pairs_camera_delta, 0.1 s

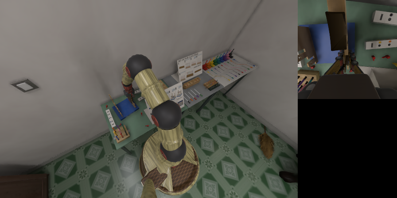R -185 17 1048, -1 57 82, 78 -51 36, 5. Camera 969, 0 -57 -82

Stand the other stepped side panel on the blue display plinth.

position x=-1 y=+4 z=+5 rotation rx=+0.1 ry=+0.0 rz=+0.0 grip=-5
